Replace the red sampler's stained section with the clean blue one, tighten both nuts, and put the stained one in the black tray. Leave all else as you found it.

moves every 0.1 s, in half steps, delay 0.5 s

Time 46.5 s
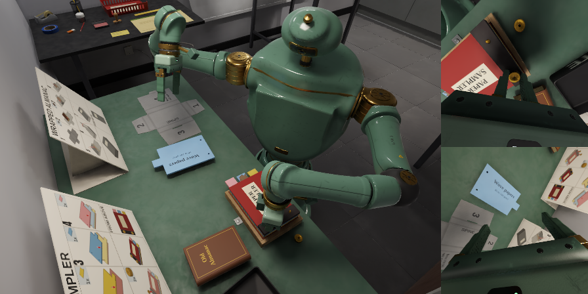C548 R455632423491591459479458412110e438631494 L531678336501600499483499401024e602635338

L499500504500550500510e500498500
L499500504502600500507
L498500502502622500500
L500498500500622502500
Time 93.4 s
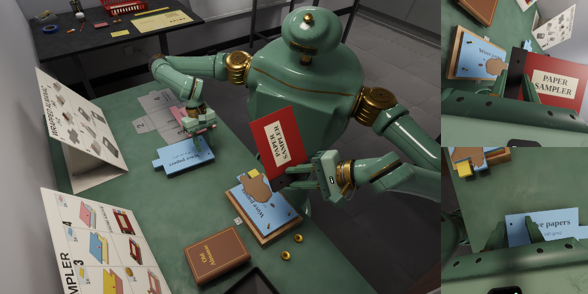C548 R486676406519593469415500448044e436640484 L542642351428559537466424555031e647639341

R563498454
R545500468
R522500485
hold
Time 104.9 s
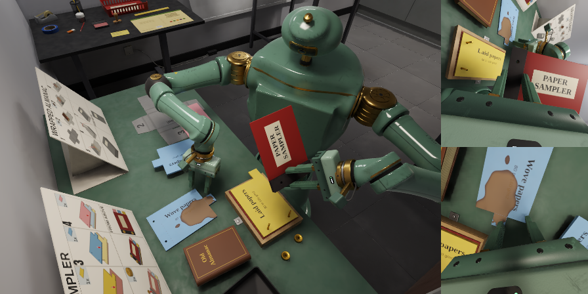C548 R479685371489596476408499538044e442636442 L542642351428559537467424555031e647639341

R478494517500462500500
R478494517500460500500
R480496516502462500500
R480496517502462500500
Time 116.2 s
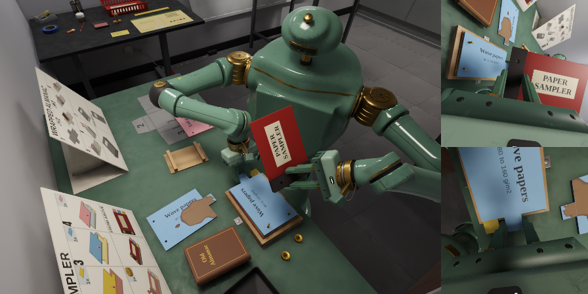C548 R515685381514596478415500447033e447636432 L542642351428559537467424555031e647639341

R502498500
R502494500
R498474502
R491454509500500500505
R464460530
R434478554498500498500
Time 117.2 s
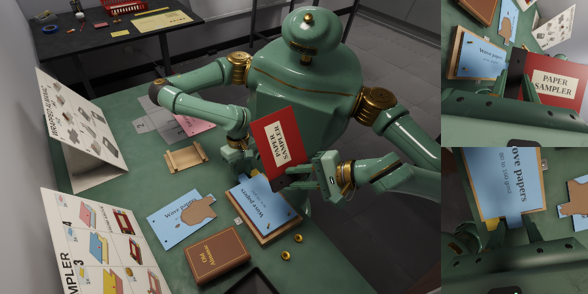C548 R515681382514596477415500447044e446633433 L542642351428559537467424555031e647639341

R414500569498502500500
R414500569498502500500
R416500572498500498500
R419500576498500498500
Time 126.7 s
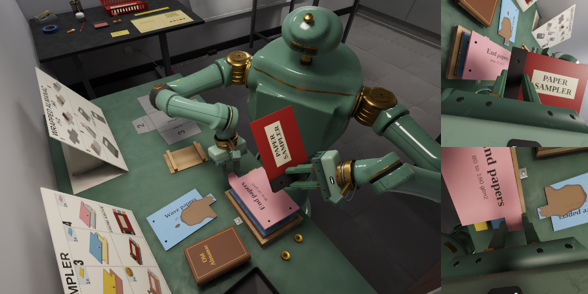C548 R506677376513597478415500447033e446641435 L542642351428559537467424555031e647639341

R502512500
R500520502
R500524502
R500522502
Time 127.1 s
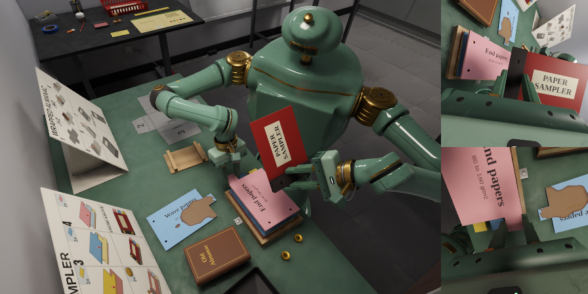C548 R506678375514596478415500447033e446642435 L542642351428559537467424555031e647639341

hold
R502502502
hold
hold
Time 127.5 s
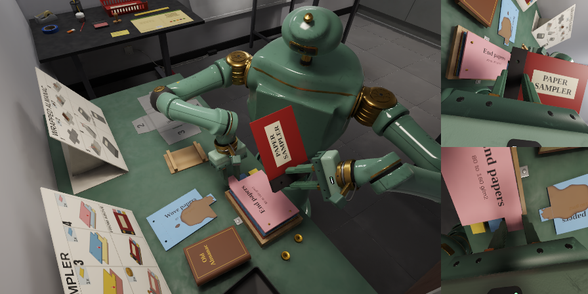C548 R506681375514597478415500447033e446643435 L542642351428559537467424555031e647639341

R500500502500500502510
R500500502500500502506
hold
R500498500
R500494500
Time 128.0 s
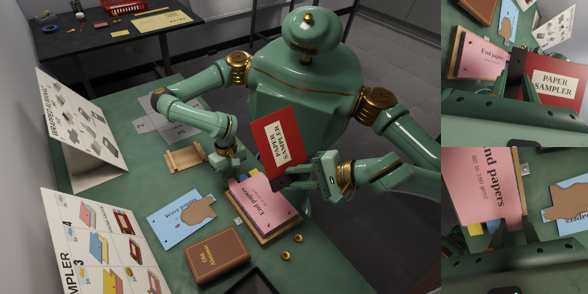C548 R506684375515597478415501447033e446645435 L542642351428559537467424555031e647639341

R500474502
R499452510498500500505
R493446539493500495500
R485454569487502492500 L500500502498500500500
R481462586483504492500 L496508501493500495500
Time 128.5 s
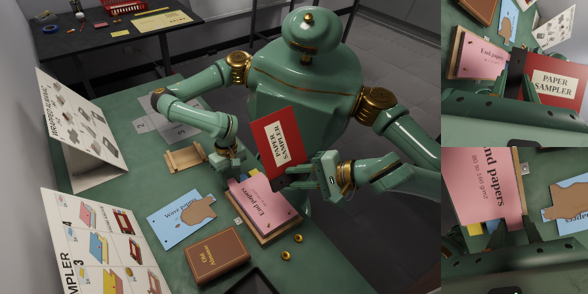C548 R506684375514597478415500447039e446645435 L542642351428559537467424555031e647639341

R481468586485502492500 L494516499485500490500
R485476571489502492500 L493526495476500485500
R489482551493502495500 L491534493470500482500
R494492528496500497500 L491536493468500482500
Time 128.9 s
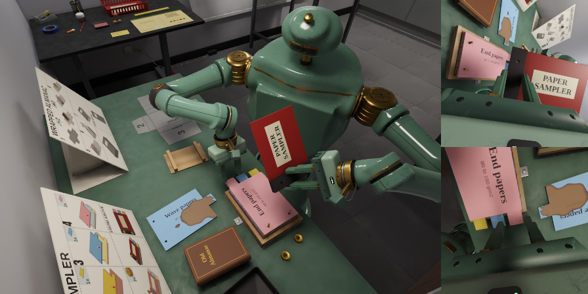C548 R505676379515596476415500447044e444641438 L542642351428559537467424555031e647639341

R499498510 L491536493468500482500
L491534493468500480500
L491534493468500480500
L491534493468500480500
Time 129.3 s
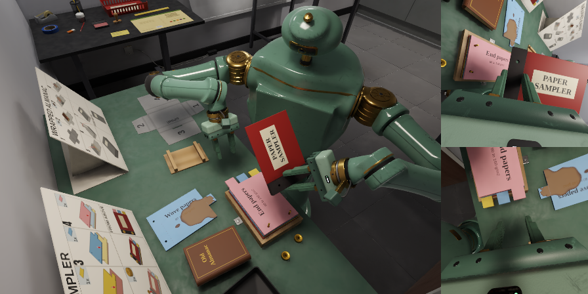C548 R501669395520592465414499449044e437642458 L541646351432567531462432563031e644637340

L491532493468500482500
L491532493466500481500
L491532493468502480500
L493536493474502482500
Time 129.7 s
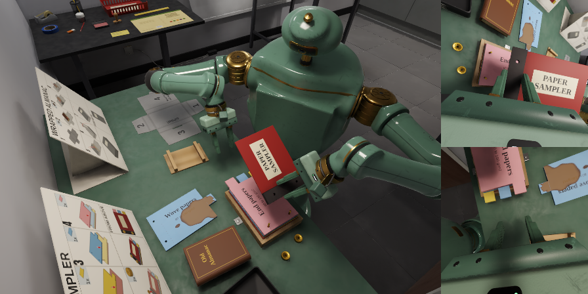C548 R501668399521591463414499449044e436642462 L538654349443581513454455576031e639632339

L495540495479500487500
L498544500489500494500
L500542500
L502526502500500500500
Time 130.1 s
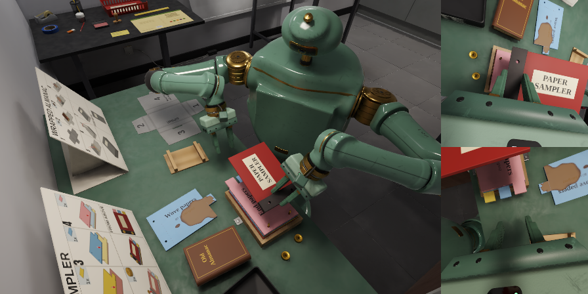C548 R501668399521591464414499449044e436642462 L536661347455589492449481584031e631626338

hold
L500498502
hold
hold
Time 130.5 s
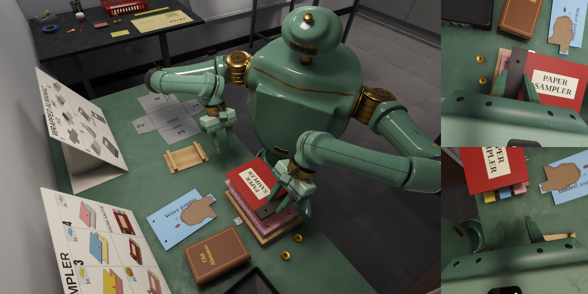C548 R501668399521591464414499449044e436642462 L535670345464591479449500586031e624625337

hold
hold
hold
hold
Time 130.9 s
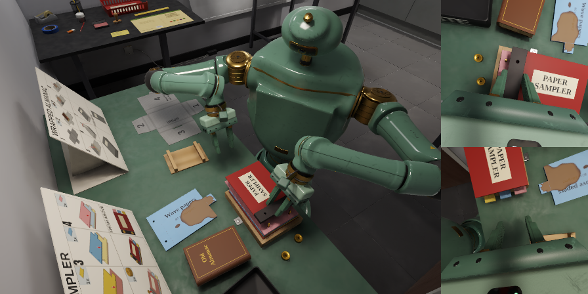C548 R501668399521591463414499449044e436642462 L535673345464591478449500586031e624627337

L502498498
L505498495
L507500493
L507500493
L507500491
L505500491
L505500491
L507500491
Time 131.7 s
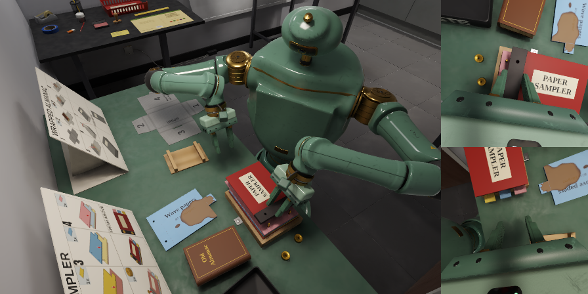C548 R501668399521591463414499449044e436642462 L535673345464591479449500586031e625627337

L507500491
L507500493
L505502495
L503506496
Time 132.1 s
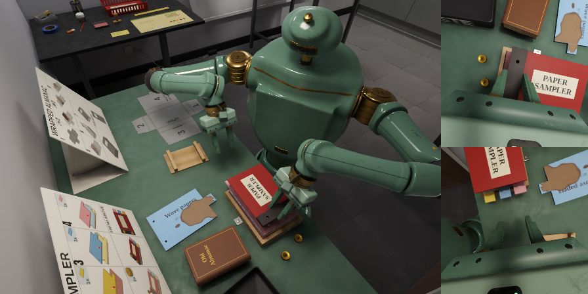C548 R501668399521591463414499449044e436642462 L536674343464591479449500586031e626627337

L502510500
L502510502
L500510502
L500510502
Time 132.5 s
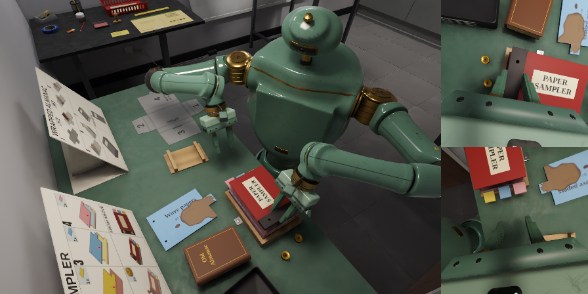C548 R501668399521591463414499449044e436642462 L537674341464591479449500586031e628628337

L500510500
L502510500
L502510500
L502510502
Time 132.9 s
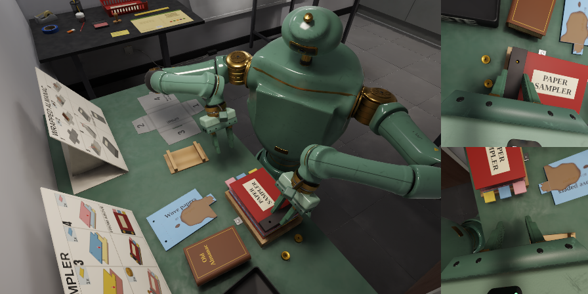C548 R501668399521591464414499449044e436642462 L538676340464591479449500586031e629629337

L500506502
L500502502
hold
hold
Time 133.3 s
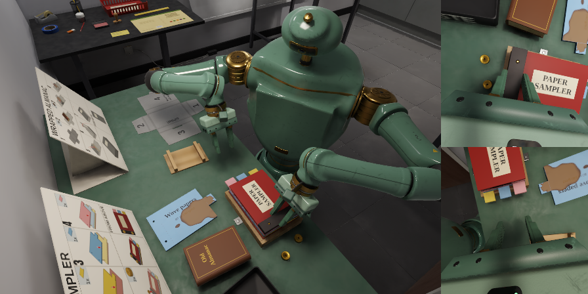C548 R501668399521591463414499449044e436642462 L538679340464591479449500586031e629630337

L500500502498500500513
hold
hold
hold
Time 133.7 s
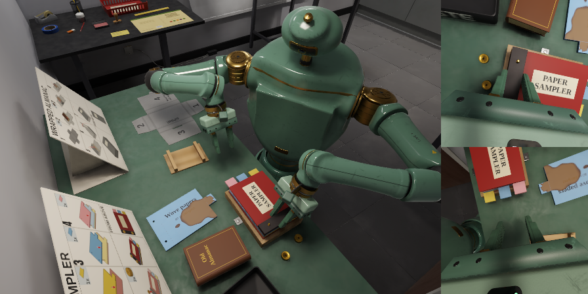C548 R501668399521591463414499449044e436642462 L538680340464591479449500586031e628631337

L502486500
L502462500
L511456495505500493494
L528470488513500481500
L543486481520488474500
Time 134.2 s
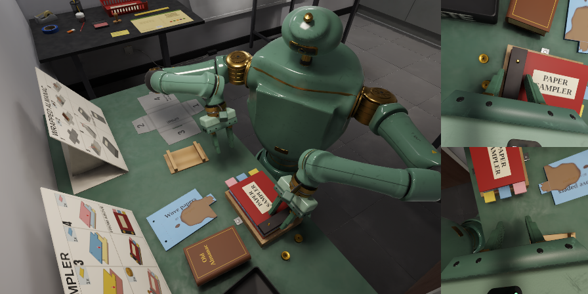C548 R501668399521591463414499449044e436642462 L538680340464591478449500586044e628631337

L547496478525468475500
L549500480527446475500
L549504480528426473500
L541524483523414477500
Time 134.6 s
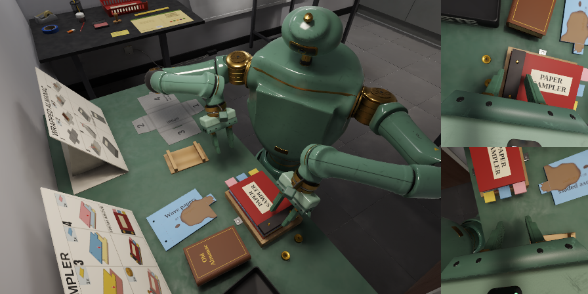C548 R501668399521591464414499449044e436642462 L538676340464591478449500586044e628628337

L528560490514410486500
L515576496507418491500
L506562499503432496500
L502538502500454500500
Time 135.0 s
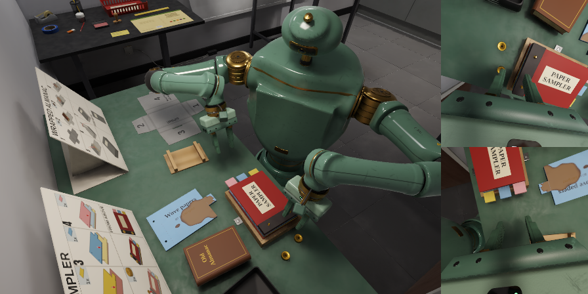C548 R501668399521591463414499449044e436642462 L548673336485599491431496573038e628624338

L502516502498480500500
hold
hold
hold
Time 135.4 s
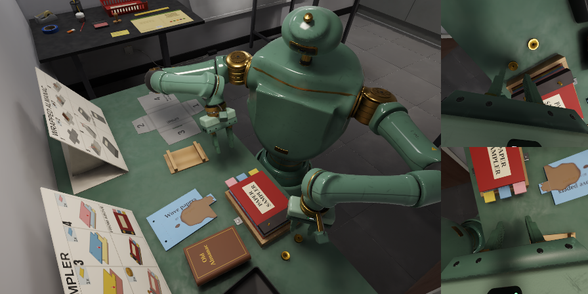C548 R501668399521591464414499449044e436642462 L554683333500600500402500518038e626629337

hold
hold
hold
L500514498
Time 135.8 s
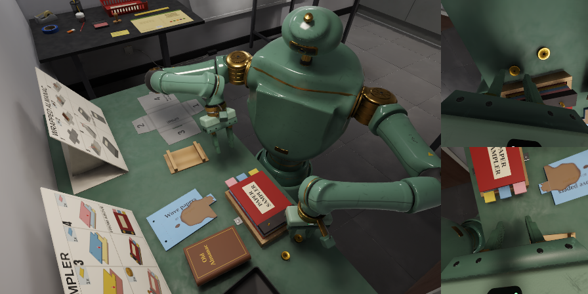C548 R501668399521591463414499449044e436642462 L554689333500600500400500497038e626633337

L503526496
L502526498
L502518500
L500508502500500502500
hold
L500500500
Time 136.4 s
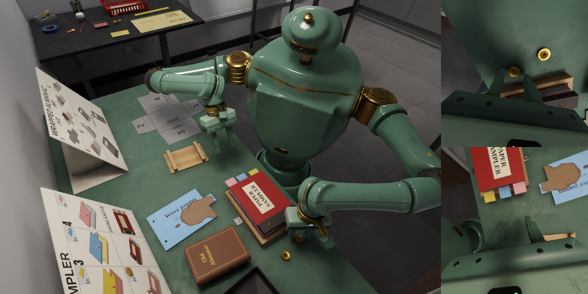C548 R501668399521591463414499449044e436642462 L554690333500600500400500498038e626634337

hold
hold
hold
L502498502500500500475
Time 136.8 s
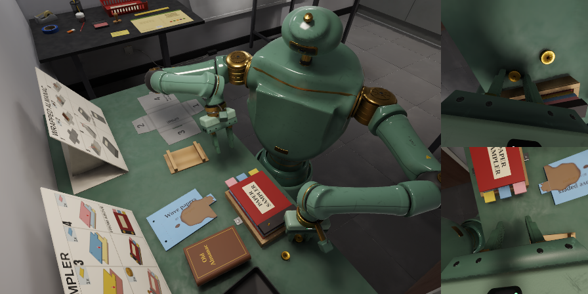C548 R501668399521591463414499449044e436642462 L554694332500600500400500498038e627636337

hold
hold
hold
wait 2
L500478500
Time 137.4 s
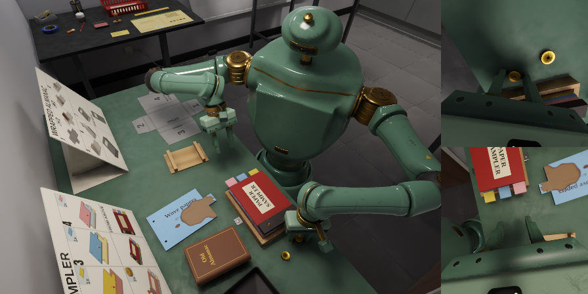C548 R501668399521591463414499449044e436642462 L554694332500600500400500498025e627636337

L500456500500496500500
L500440500500480500500
L500436502502462500500e498464502
L497434506502442500500
L492440513500430498500
L482454528500424498500
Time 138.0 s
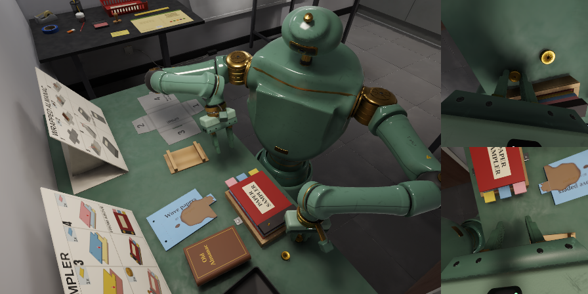C548 R501668399521591464414499449044e436642462 L554693332500600500400500498024e627635337

L472472543500424500500
L467486552500424500500
L467494552500424500500
L472502543502422500500
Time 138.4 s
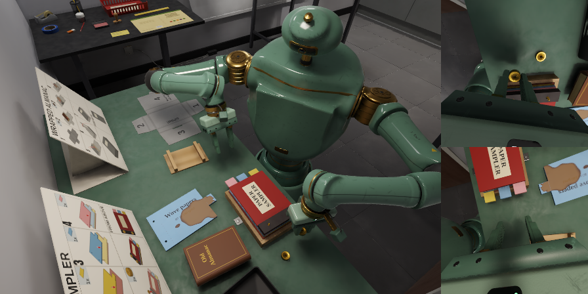C548 R501668399521591463414499449044e436641462 L554680333499600500404499472024e627629337

L480506530502424500500
L490506517500436500500
L497502508500452500500
L502500502500472500500
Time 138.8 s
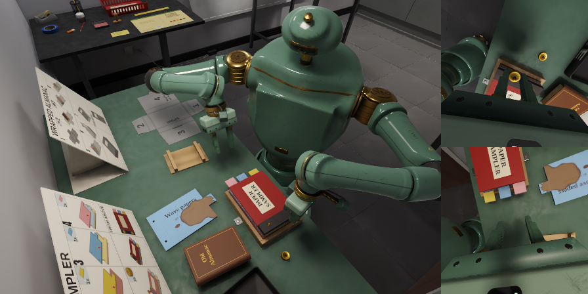C548 R501668399521591464414499449044e436642462 L549673341500600500434500425024e621628337

L502500500
hold
hold
hold
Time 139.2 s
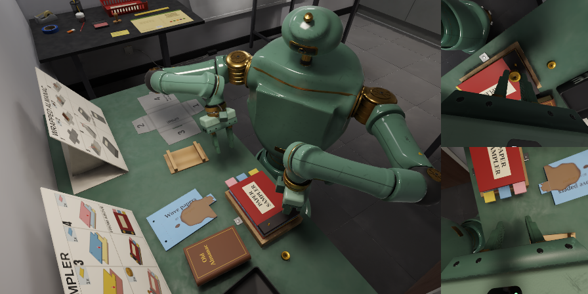C548 R501668399521591464414499449044e436642462 L545674347500600500477500403024e615632336

hold
hold
L502500500
L506500499
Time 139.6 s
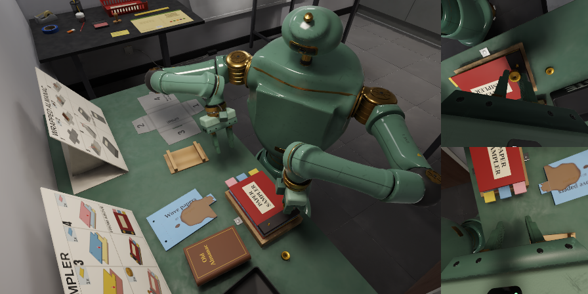C548 R501668399521591463414499449044e436641462 L545674347500600500494500400024e615633336

L510502499
L510504499
L508504499
L508504499
L508504501
L508504501
L506506499
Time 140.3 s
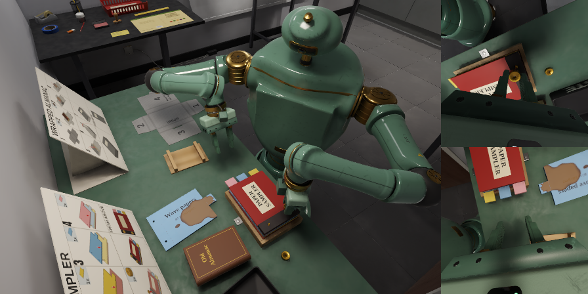C548 R501668399521591463414499449044e436642462 L546674347500600500493500400024e616633336

L504508501
L502510500500500498500
L500508502
L500506502
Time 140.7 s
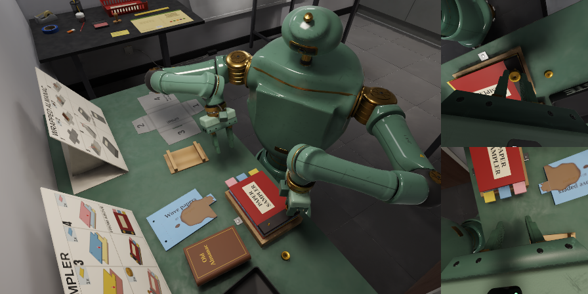C548 R501668399521591463414499449044e436642462 L547676347500600500493500400024e618634336

hold
hold
L500500502500546500500
L500500502500592502500
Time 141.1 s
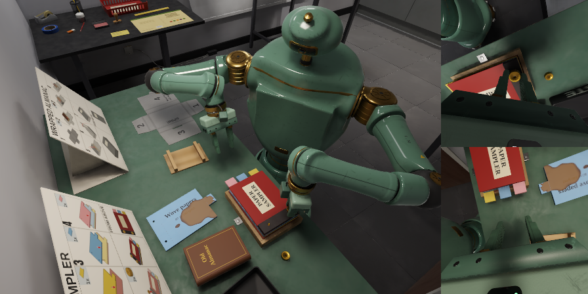C548 R501668399521591464414499449044e436642462 L548677347500600500493500400024e619635336

L500500500500612502500
L500500500500614500500
L500498500500614500500
L500498498500614502500
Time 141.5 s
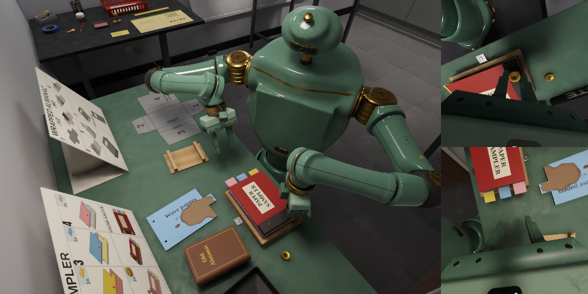C548 R501668399521591463414499449044e436641462 L548678346500600500493500400024e618635336

L500498498500614502500
L500498500500614500500
L500498500500614500500
L498498500500614502500
